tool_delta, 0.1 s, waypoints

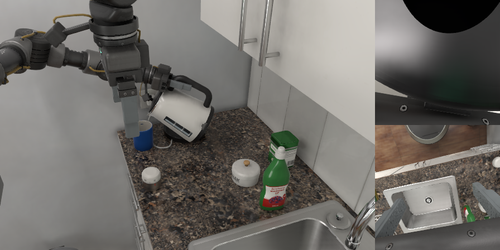R -106 281 481, 0 100 0, -33 0 94, 110. L 0 511 1049, 96 25 -10, 10 0 99, 24. Camera 785, 0 54 84, 100 1 0

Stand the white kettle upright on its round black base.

R502498499500500500500 L496498498500500501477
